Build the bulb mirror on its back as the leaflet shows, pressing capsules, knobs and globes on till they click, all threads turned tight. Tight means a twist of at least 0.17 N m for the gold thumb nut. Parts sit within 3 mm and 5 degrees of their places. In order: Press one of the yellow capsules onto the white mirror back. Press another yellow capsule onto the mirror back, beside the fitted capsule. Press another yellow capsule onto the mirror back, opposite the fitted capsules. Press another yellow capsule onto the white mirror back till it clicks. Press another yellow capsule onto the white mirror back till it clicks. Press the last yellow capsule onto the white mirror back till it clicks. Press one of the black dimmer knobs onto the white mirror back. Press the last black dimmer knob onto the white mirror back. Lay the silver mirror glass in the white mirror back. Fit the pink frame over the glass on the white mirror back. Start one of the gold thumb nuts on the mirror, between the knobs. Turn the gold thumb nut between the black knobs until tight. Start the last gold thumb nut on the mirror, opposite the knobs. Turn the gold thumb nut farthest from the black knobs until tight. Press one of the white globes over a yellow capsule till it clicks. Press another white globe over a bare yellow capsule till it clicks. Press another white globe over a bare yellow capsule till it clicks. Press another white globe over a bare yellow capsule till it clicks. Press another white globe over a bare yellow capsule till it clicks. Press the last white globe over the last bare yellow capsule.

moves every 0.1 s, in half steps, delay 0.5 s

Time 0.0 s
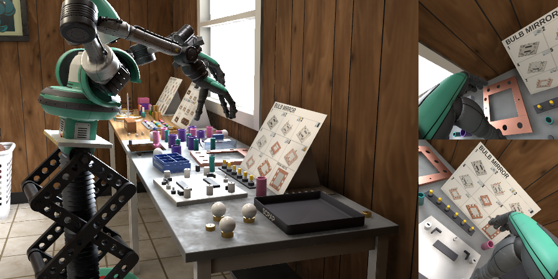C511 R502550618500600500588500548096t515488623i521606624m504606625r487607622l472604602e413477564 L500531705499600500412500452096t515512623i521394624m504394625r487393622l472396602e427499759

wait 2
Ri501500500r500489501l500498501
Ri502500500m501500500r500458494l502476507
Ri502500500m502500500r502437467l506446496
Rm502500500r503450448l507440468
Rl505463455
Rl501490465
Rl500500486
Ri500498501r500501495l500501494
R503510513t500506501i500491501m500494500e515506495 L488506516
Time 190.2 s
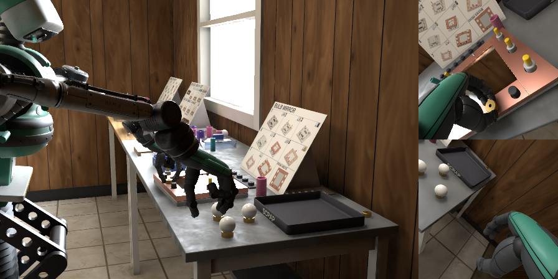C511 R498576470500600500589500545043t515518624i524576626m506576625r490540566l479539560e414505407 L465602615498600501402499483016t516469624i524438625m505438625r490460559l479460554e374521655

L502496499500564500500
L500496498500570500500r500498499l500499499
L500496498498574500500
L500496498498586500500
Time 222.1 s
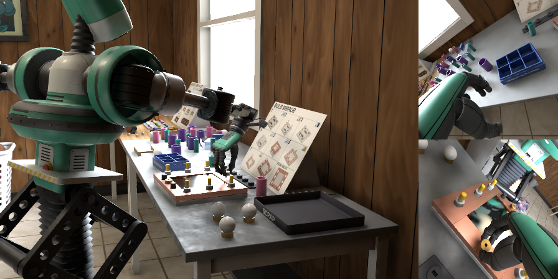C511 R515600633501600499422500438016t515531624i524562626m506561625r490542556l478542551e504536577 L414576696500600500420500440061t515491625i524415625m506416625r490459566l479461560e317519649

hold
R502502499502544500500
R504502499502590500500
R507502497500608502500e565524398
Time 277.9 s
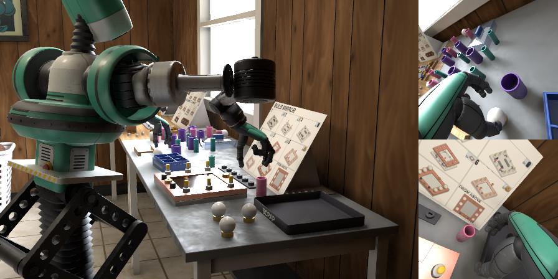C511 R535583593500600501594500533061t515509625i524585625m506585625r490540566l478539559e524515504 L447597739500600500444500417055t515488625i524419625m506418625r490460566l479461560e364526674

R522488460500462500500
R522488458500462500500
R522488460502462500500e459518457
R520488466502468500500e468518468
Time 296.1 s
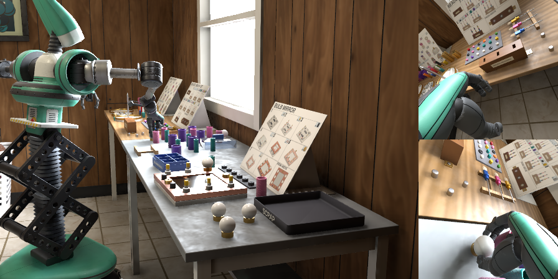C511 R424605846500600500524500597032t515523624i524571625m506569625r490540564l479539558e437522748 L325576909500600500420500440060t515491624i524415625m506416625r490460566l478461560e228519862

R514412468498510500500t503528491i498486496l500500498e500458455 L468512575500490498500
R520410459500512500500m499487495r500501497l500501498e498462448 L475510556
R530422441500514500500i498485496l500501498e494470427 L485504529502498500500
R538444425498514501500
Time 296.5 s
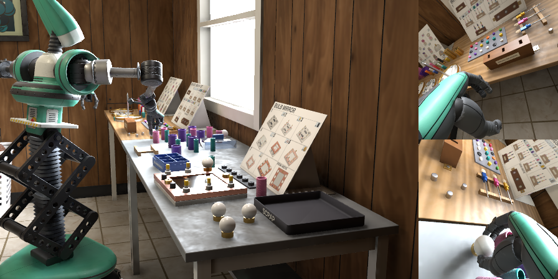C511 R425599845500600500526500597032t515523624i524570625m507569625r490540561l479539555e437519745 L321578919499600500422499437054t515488624i524418625m506418625r490460566l478461560e229519863

R543466413498512501500
R547488406498512500500r499501499l500501499 L500500498
R549496405498512500500
R549498405500512500500
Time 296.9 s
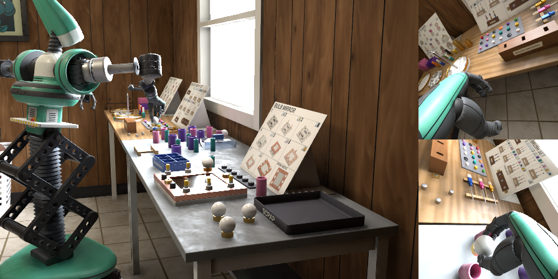C511 R429581837500600500534500594032t515523624i523571625m505569625r490540558l479540552e437512733 L315581931500600499425500434055t515488624i524418625m506418625r490460566l478461560e231519865

R547500404500512502500r500502499l500501500
R547502404498512501500
R549500405498512500500
R546500408498510500500
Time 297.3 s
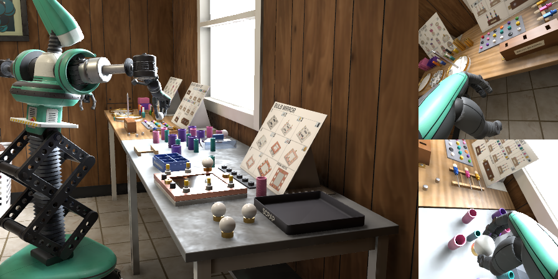C511 R439576818500600500543500590032t515523624i523571625m505569625r490541556l478541551e432514712 L316580931500600500425500434055t515488624i524418625m506418625r490460566l478461560e231519865

R536500424498508500500e452524452
R527500445500506500500
R515498473500504500500
R506500491
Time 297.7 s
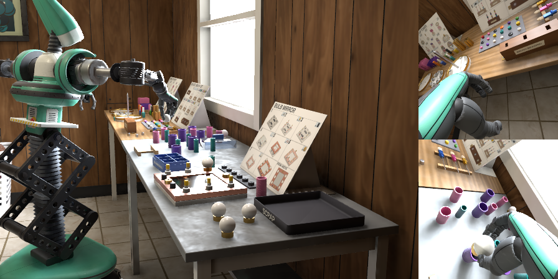C511 R449576798500600500551500586032t515523624i523571625m505569625r490543556l478542551e422519693 L316580931500600500425500434055t515488624i524418625m506418625r490460566l478461560e231519865

hold
R500500500
hold
B501498494
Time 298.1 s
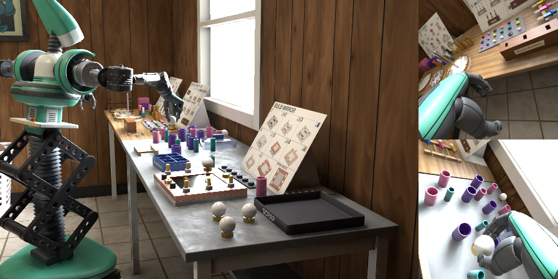C511 R455576785500600500555500584032t515523624i523571625m505569625r490543556l478542551e414523685 L316580931500600500425500434055t515488624i524418625m506418625r490460566l478461560e231519865

B503494484
B506490473
B508486462
B509482452
B511479443
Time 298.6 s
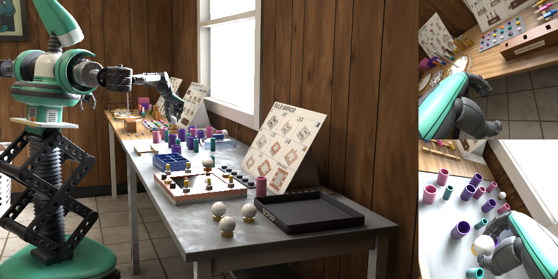C511 R455577785500600500555500583032t515523624i523571625m505569625r490543556l478542551e414523685 L316580931500600500425500434055t515488624i524418625m506418625r490460566l478461560e231519865

B512476435
B513474429
B514472425
B515470422
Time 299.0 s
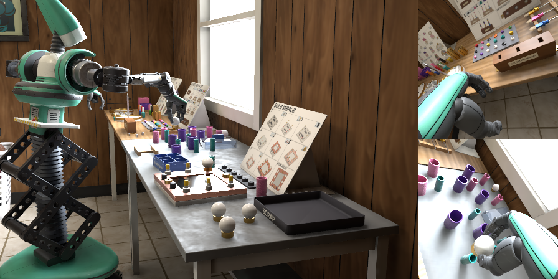C511 R463577767500600499564500577032t515523624i523571625m505569625r490543556l478542551e411523673 L341581928500600500418500443055t515488624i524418625m506418625r490460566l478461560e249519872

B515470420
B514471421
B514471424
B514473428
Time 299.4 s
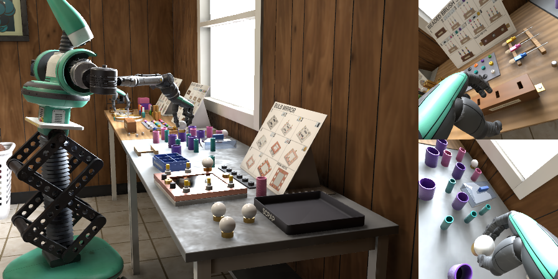C511 R471577738500600500577500564032t515523624i523571625m505569625r490543556l478542551e401523651 L379580918500600500409500458055t515488624i524418625m506418625r490460566l478461560e284519880

B513476434
B511478441
B509481450
B508485460
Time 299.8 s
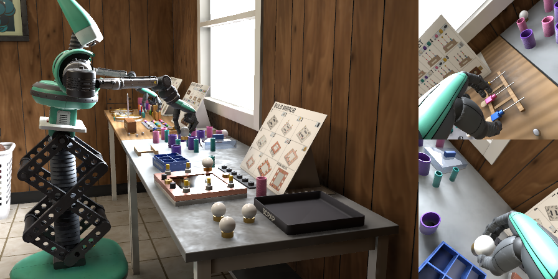C511 R473577697500600500590500544032t515523624i523571625m505569625r490543556l478542551e385523629 L426580894500600500402500481055t515488624i524418625m506418625r490460566l478461560e324519879

B506489470
B504493481
hold
hold
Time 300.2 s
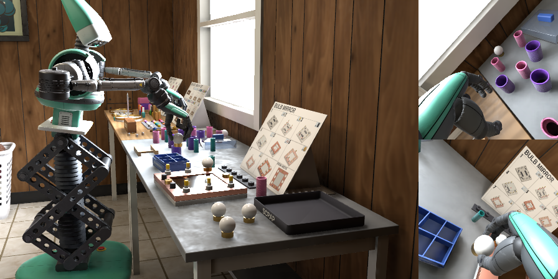C511 R468577665500600500596500526032t515523624i523571625m505569625r490543556l478542551e369523616 L459580867500600500400500500055t515488624i524418625m506418625r490460566l478461560e354519872

Rt502527492
hold
hold
L502500499500498500500
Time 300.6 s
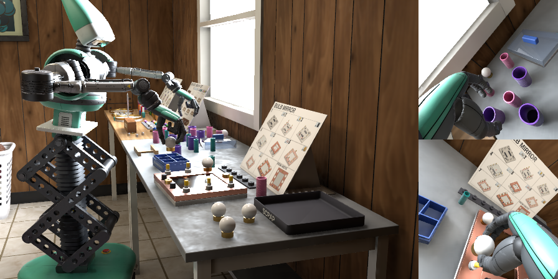C511 R464577652500600500598500519032t515523624i523571625m505569625r490543556l478542551e363523612 L471580854500600500400500507055t515488624i524418625m506418625r490460566l478461560e364519869

L514504501500490500500
L528508502500482500500
L543514502500474500500
L551516502500468500500
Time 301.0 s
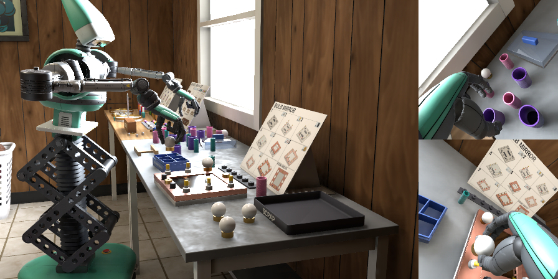C511 R464577652500600500598500519032t514523624i523571625m505569625r490543556l478542551e364523612 L471580854500600500400500507055t515488624i524418625m506418625r490460566l478461560e364519869

L553516502500466500500
L553516502500464500500
L553518502500464500500
L553518502502466499500
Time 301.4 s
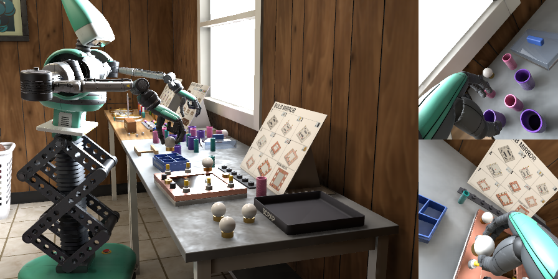C511 R464576653500600500598500519032t514523624i523571625m505569625r490543556l478542551e364523612 L475582855500600500400500498055t515488624i524418625m506418625r490460566l478461560e370520869

L553518502502466499500
L553516502500464500500
L553516502500464500500
L552516504500466500500e567504466
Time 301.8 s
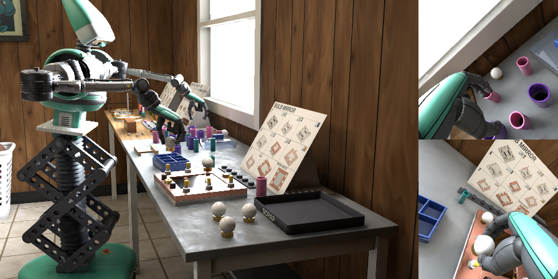C511 R464577652500600500598500519032t514523624i523571625m505569625r490543556l478542551e364523612 L488586855500600499405499469055t515488624i524418625m506418625r490460566l478461560e382521867

L552518504502466500500
L555516503502466500500
L553518502500464500500
L551516502500466500500
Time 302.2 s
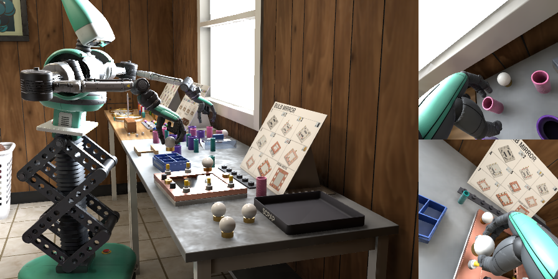C511 R464577652500600499598500519032t514523624i523571625m505569625r490543556l478542551e364523612 L498589856500600499414500449055t515488624i524418625m506418625r490460566l478461560e396523862

L541514501502472500500
L531512499502480499500
L516506500500488498500
hold
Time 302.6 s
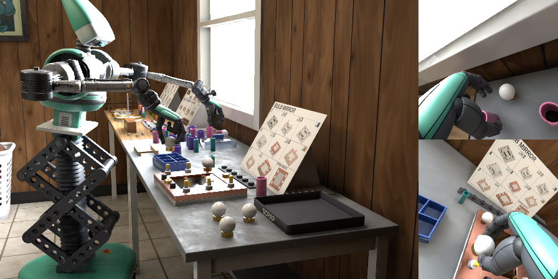C511 R464577652500600499598500519032t514523624i523571625m505569625r490543556l478542551e364523612 L509593857499600499430499429055t515488624i524418625m506418625r490460566l478461560e411525852

hold
hold
L503520503t500496500i500505500m500505500
L507538504
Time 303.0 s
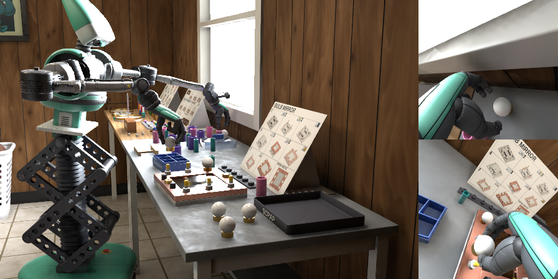C511 R464577652500600500598500519032t514523624i523571625m505569625r490543556l478542551e364523612 L517596857500600500445500417055t515488624i524418625m506418625r490460566l478461560e420528843

L504544501t500496500i500505500m500505500
L502534499t500496500i500505500m500505500
L500520500502500500500t500496500i500505500m500505500
Lt500496500i500505500m500505500
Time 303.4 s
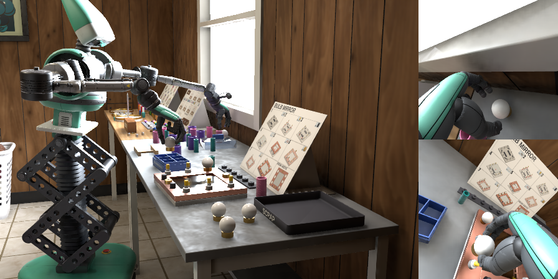C511 R464577652500600500598500519032t514523624i523571625m505569625r490543556l478542551e364523612 L518596857500600500446500416055t515488624i524418625m506418625r490460566l478461560e421529842

Lt500496500i500505500m500505500
Lt500496500i500505500m500505500
Lt499500500i500505500m501500500
Lt500494499i499502500m500502499
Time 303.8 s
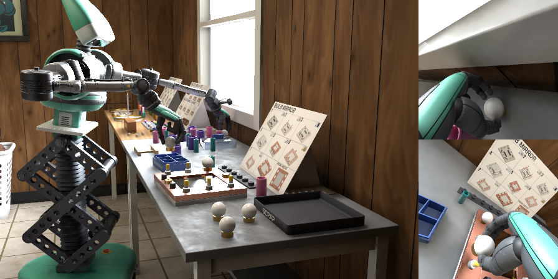C511 R464577652500600500598500519032t514523624i523571625m505569625r490543556l478542551e364523612 L519605857500600500445500416042t515483624i524425625m506426625r490460566l478461560e422532839

Lt501483496i499506498m500507497r500500498l500499498
Lt503473493i498510497m499512496r500500497l501500497
R503498505 L500498502t502475494r500500497l501499497
R516498526 L498488501t502475494i498512497m500513496r500500497l501499497
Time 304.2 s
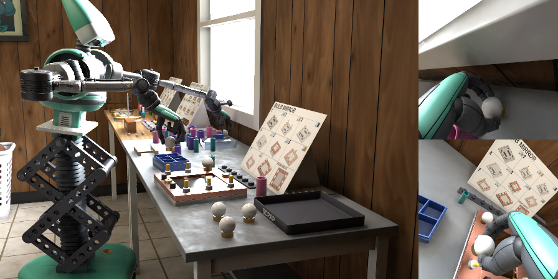C511 R464577652500600500598500519032t514523624i523571625m505569625r490543556l478542551e364523612 L519605857500600500445500416035t515481625i524431625m506430626r490460566l478461560e422532839

R531496552500498500500t504527492i499484496 L497474497500502500500t502475493r500500497
R546496576500496500500 L489458477500514500500i499513496m500514495r500500497l500500498e478472534
R555494591500496500500 L477446456500526500500t502474492r500500497l500500498e463464551
R557494598500496500500m500489496 L466438445500532500500t502472491i498514496m499515494l500500498e454464555
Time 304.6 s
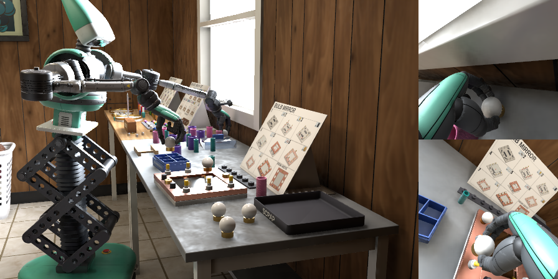C511 R464577653500600500598500519032t514523624i523571625m505569625r490543556l478542551e364523612 L519605857500600500445500416032t515478624i524431625m506430625r490460564l479461557e422532839

R557494598500496498500 L461434438500536500500r500499497l500499498
R557494598 L462430436500536502500l500499498
R557494598500496498500e599474550 L462432436500536502500m500515495
R557494598e595474559 L464432436500538502500
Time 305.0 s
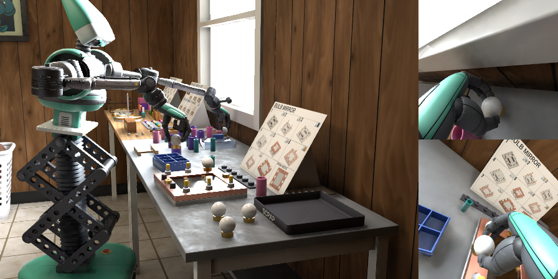C511 R471576665500600500598500521031t514523624i525570625m505568624r490543556l478542551e381518613 L517598854500600501440501420032t516478624i524432625m506431625r490460560l479460554e418527846

R558494596502496499500e587478566 L464434436500538502500r499499499l500499499
R556494595502496499500 L462440434498536501500
R556494595502496500500 L459448429498536501500
R556494595500496500500 L456462424500538502500
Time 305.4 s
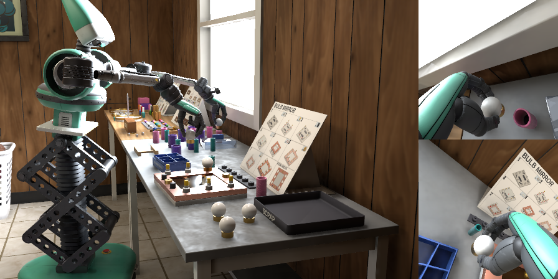C511 R484575686500600500597501523031t514523624i525570625m505568624r490543556l478542551e404512622 L509584841500600501422501438032t516478624i524432625m506431625r490459557l478459552e408522854

R554494593500496498500 L455476422500538502500
R547494579e546496574 L452490417500536502500
R535496560502498499500 L451496412500536500500
R521496532 L449498412500538500500e495494503
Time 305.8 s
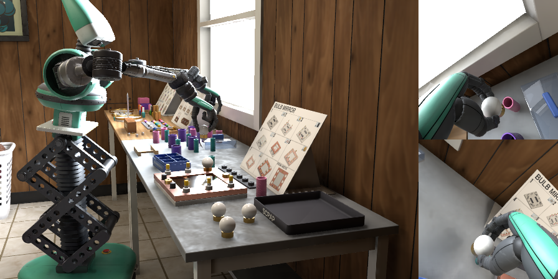C511 R496574706499600500596501527031t514523624i525570625m505568624r490543556l478542551e422508637 L501571827501600501408501461032t516478624i524432625m506431625r490458556l478458551e402518859

L449500412500538502500e502494499
R500496498 L451500412500536502500e510498494
Ri497484495m501489496 L450502414500536500500e512500493
L453512419498536500500e512502493
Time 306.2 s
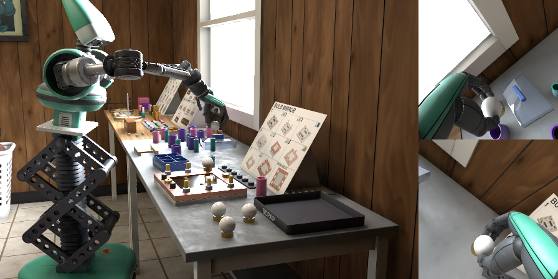C511 R507573725499600500596501529031t514523624i525570625m505568624r490543556l478542551e432508653 L492567810500600501401500487032t516478624i524432625m506431625r490458556l478458551e400518860

R500500500 L458524426498534501500
L468528443500528502500
L478526462500520500500
L489516479
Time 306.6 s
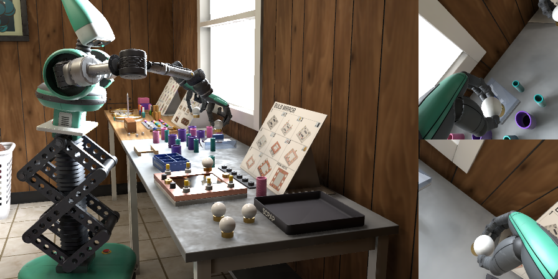C511 R509573727500600501596500529031t514523624i525570625m505568624r490543556l478542551e433508654 L481567791500600501401500514032t516478624i524432625m506431625r490458556l478458551e401517859

Rt505528491 L496506493498504500500
hold
hold
hold
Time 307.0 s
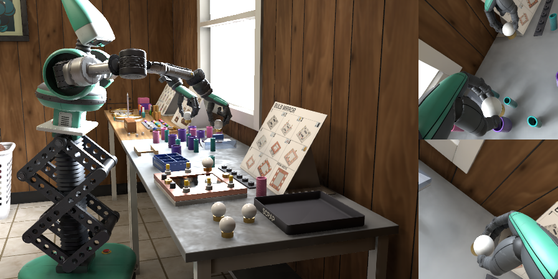C511 R509573727500600501596500529031t514523624i524570625m506568624r490543556l478542551e433508654 L473572777500600501407500536032t516478624i524432625m506431625r490458556l478458551e404518857

hold
R500498498
hold
R499498498
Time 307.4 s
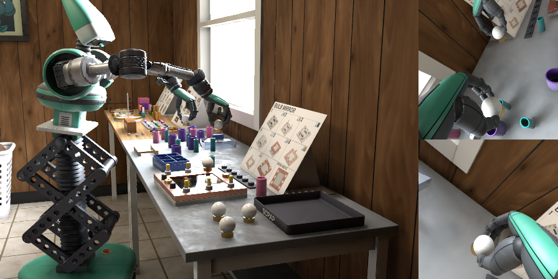C511 R509573727500600501596500529031t516523624i524570625m507568624r490543556l478542551e433508654 L472573775501600500408501540032t516478624i524432625m506431625r490458556l478458551e404519857

Rt502527492
hold
hold
B500498500
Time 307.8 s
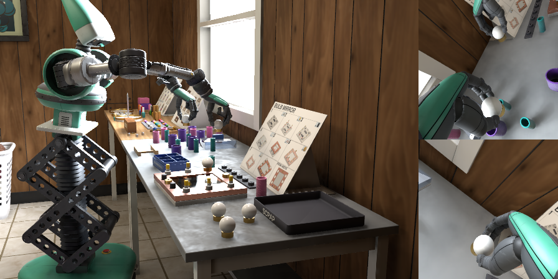C511 R509573727500600501596500529031t516523624i524570625m507568624r490543556l478542551e433508654 L472573775501600500408500539032t516478624i524432625m506431625r490458556l478458551e404519857

B500493500
B501486500
R501500496500500500500 L499498496 B501478500
R501500494 L499498494502500500500 B501470500
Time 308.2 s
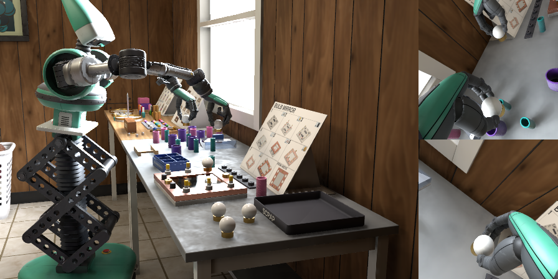C511 R509573727500600501596500529031t515523624i524570625m507568624r490543556l478542551e433508654 L472573775501600500408500539032t516478624i524432625m506431625r490458556l478458551e404519857

B501463501
B501457501
B501452501
B502446501
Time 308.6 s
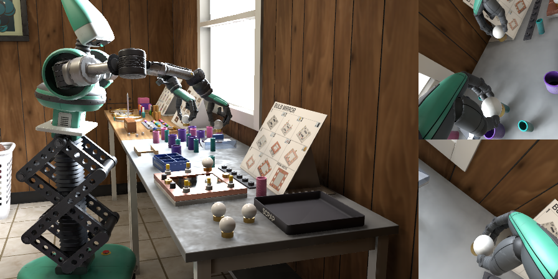C511 R509573722500600500596500529031t515523624i524570625m507568624r490543556l478542551e433508649 L473573770501600500408501539032t516478624i524432625m506431625r490458556l478458551e404519852

B502441501
B502438501
B502435501
B503433501
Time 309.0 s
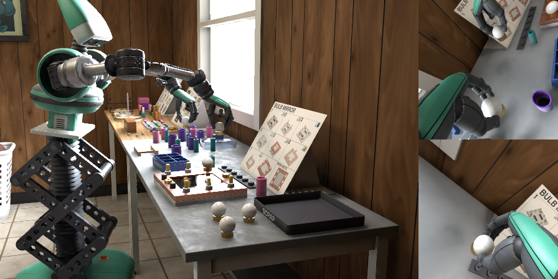C511 R510573704500600500596500530031t515523624i524570625m507568624r490543556l478542551e434508631 L473573752500600501408500539032t516478624i524432625m506431625r490458556l478458551e405519834

B503432501
B502432501
B502432501
B502434501
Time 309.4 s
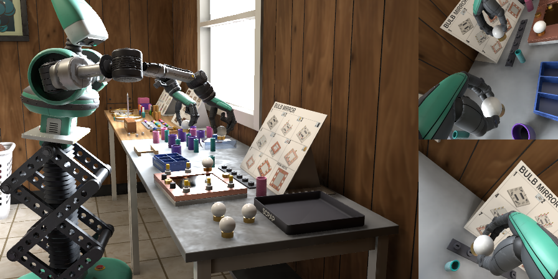C511 R511573678500600500595500530031t515523624i524570625m507568624r490543556l478542551e436508605 L475573726500600501408500539032t516478624i524432625m506431625r490458556l478458551e406519807

B502437501
B502441501
B502445501
B502450501
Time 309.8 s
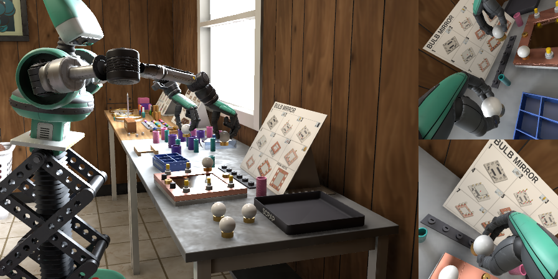C511 R513573649500600500595500530031t515523624i524570625m507568624r490543556l478542551e438508576 L476573697500600501408500539032t516478624i524432625m506431625r490458556l478458551e408519778

B502455501
B501461501
B501468501
B501476500
